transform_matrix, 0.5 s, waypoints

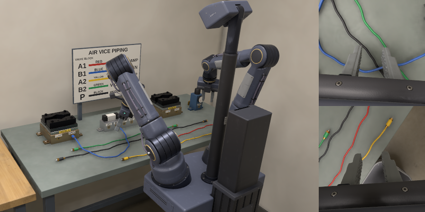R 330 -291 231, 22 -28 -94, -79 -61 0, 32. L 491 145 100, 21 27 -94, 78 -63 -1, 32. Base. Camera -858 959 861, 73 -57 -38, -59 -80 7
right matrix: 0.570 -0.793 0.215 0.330 -0.744 -0.609 -0.275 -0.291 0.349 -0.003 -0.937 0.231; gripper: 0.032
left matrix: 0.594 0.776 0.214 0.491 0.726 -0.631 0.273 0.145 0.347 -0.007 -0.938 0.100; gripper: 0.032
base: 0.000 0.000 0.000

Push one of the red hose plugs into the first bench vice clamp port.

right matrix: 0.186 -0.980 0.063 0.387 -0.915 -0.197 -0.353 -0.458 0.358 0.008 -0.934 0.144
left matrix: 0.164 0.985 0.052 0.440 0.922 -0.172 0.346 0.042 0.350 -0.009 -0.937 0.093
